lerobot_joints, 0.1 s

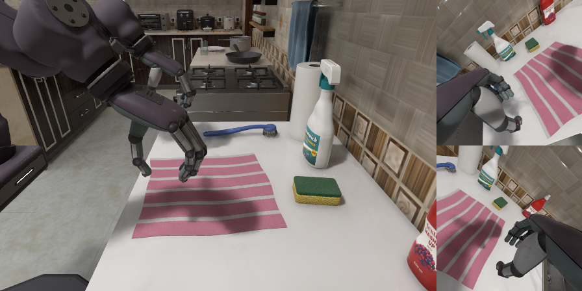R joints -21 19 -2 116 -64 27 62, 621 -106 1061, 0 0 -100, 100 7 0, 46, tips 15 11 140, 21 72 141, 4 72 141, -12 73 136, -27 74 121. L joints 2 9 14 126 -72 29 69, 580 190 1061, 0 0 -100, -100 -7 0, 46, tips 15 -11 140, 21 -72 141, 4 -72 141, -12 -73 136, -27 -74 121. Torso joints 537. Camera 713 -488 1306, -1 88 -47, 100 0 -1
{"right_j1.pos": -20.7, "right_j2.pos": 18.7, "right_j3.pos": -2.4, "right_j4.pos": 116.1, "right_j5.pos": -63.8, "right_j6.pos": 26.7, "right_j7.pos": 61.8, "right_grip.pos": 40, "right_thumb_x.pos": 15.2, "right_thumb_y.pos": 10.9, "right_thumb_z.pos": 139.8, "right_index_x.pos": 20.9, "right_index_y.pos": 71.6, "right_index_z.pos": 140.7, "right_middle_x.pos": 4.1, "right_middle_y.pos": 72.2, "right_middle_z.pos": 140.6, "right_ring_x.pos": -12.5, "right_ring_y.pos": 72.5, "right_ring_z.pos": 136.0, "right_little_x.pos": -27.3, "right_little_y.pos": 74.0, "right_little_z.pos": 120.7, "left_j1.pos": 2.4, "left_j2.pos": 9.0, "left_j3.pos": 14.2, "left_j4.pos": 125.7, "left_j5.pos": -72.3, "left_j6.pos": 28.8, "left_j7.pos": 69.3, "left_grip.pos": 40, "left_thumb_x.pos": 15.1, "left_thumb_y.pos": -10.8, "left_thumb_z.pos": 139.8, "left_index_x.pos": 20.9, "left_index_y.pos": -71.7, "left_index_z.pos": 140.7, "left_middle_x.pos": 4.1, "left_middle_y.pos": -72.1, "left_middle_z.pos": 140.6, "left_ring_x.pos": -12.5, "left_ring_y.pos": -72.6, "left_ring_z.pos": 136.0, "left_little_x.pos": -27.3, "left_little_y.pos": -74.0, "left_little_z.pos": 120.7, "t1.pos": 537.0}

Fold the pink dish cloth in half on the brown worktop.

{"right_j1.pos": -21.0, "right_j2.pos": 25.3, "right_j3.pos": -6.1, "right_j4.pos": 114.6, "right_j5.pos": -71.1, "right_j6.pos": 20.5, "right_j7.pos": 68.1, "right_grip.pos": 39, "right_thumb_x.pos": 15.2, "right_thumb_y.pos": 7.9, "right_thumb_z.pos": 139.8, "right_index_x.pos": 21.0, "right_index_y.pos": 69.0, "right_index_z.pos": 140.8, "right_middle_x.pos": 4.1, "right_middle_y.pos": 71.2, "right_middle_z.pos": 140.6, "right_ring_x.pos": -12.5, "right_ring_y.pos": 70.0, "right_ring_z.pos": 136.0, "right_little_x.pos": -27.3, "right_little_y.pos": 72.4, "right_little_z.pos": 120.6, "left_j1.pos": 1.2, "left_j2.pos": 17.9, "left_j3.pos": 11.2, "left_j4.pos": 123.1, "left_j5.pos": -86.9, "left_j6.pos": 27.6, "left_j7.pos": 83.6, "left_grip.pos": 39, "left_thumb_x.pos": 15.1, "left_thumb_y.pos": -7.8, "left_thumb_z.pos": 139.8, "left_index_x.pos": 21.0, "left_index_y.pos": -69.2, "left_index_z.pos": 140.7, "left_middle_x.pos": 4.1, "left_middle_y.pos": -71.1, "left_middle_z.pos": 140.6, "left_ring_x.pos": -12.5, "left_ring_y.pos": -70.0, "left_ring_z.pos": 136.0, "left_little_x.pos": -27.3, "left_little_y.pos": -72.4, "left_little_z.pos": 120.6, "t1.pos": 537.0}
